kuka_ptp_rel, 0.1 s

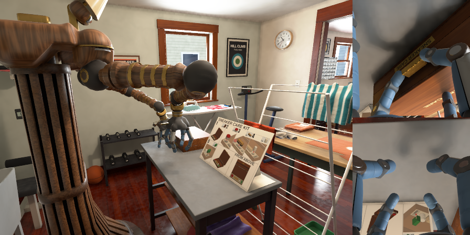R joints 59 89 -109 134 75 -77 39, 475 -221 144, 0 0 -100, 79 62 0, 80, tips 0 -50 178, 49 0 179, 0 50 179, -49 0 179. L joints 46 76 -113 120 45 -73 -11, 620 125 63, 36 -4 -93, 11 99 0, 46, tips 0 34 179, 124 0 174, 0 -32 178, -116 0 177. Torso joints 416. Base. Camera -6 -1088 539, 47 86 -22, 87 -49 -3

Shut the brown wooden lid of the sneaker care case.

R: GRIP(80.3)
L: PTP_REL {A1 0.02, A2 0.02, A3 0.04, A4 0.10, A5 0.02, A6 -0.07, A7 0.03}
L: GRIP(48.2)
